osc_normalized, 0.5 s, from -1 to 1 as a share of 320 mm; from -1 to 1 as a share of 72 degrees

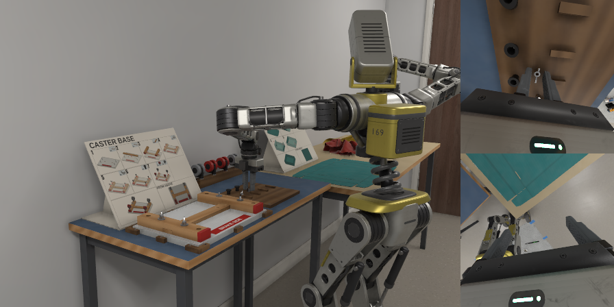R 292 -408 319, 0 0 -100, 0 -100 0, 110. L 412 248 31, 0 0 -100, -96 -27 0, 23. Base. Camera -991 1247 506, 82 -53 -19, -54 -84 0

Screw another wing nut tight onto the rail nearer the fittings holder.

[0.000, 0.000, 0.000, 0.000, 0.000, 0.000, -1.00, 0.000, 0.000, -0.012, 0.000, 0.000, 0.000, 0.99, 0.000, 0.000, 0.000]
